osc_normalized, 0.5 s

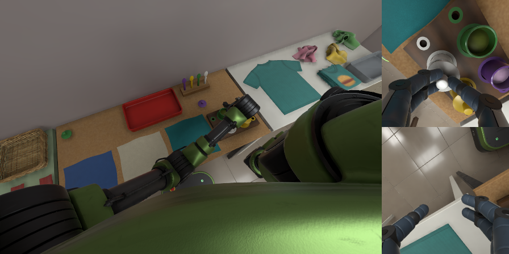R 223 -657 163, 0 0 -100, 32 95 0, 50, tips 0 -34 146, 12 33 147, -12 33 147. L 378 -333 119, 0 0 -100, 82 -57 0, 7, tips 0 11 146, 12 -12 146, -12 -15 147. Base. Camera 91 -19 795, 40 -10 -91, -25 -97 0

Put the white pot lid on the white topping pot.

[0.000, 0.000, 0.000, 0.000, 0.000, 0.000, 0.21, 0.000, 0.000, 0.000, 0.000, 0.000, 0.000, 0.000, 0.000, 0.000, -0.024, 0.003, -0.049, 0.000, 0.000, 0.000, 1.00, 0.000, 0.000, 0.000, 0.000, 0.000, 0.000, 0.000, 0.000, 0.000, 0.000, 0.000, 0.000]
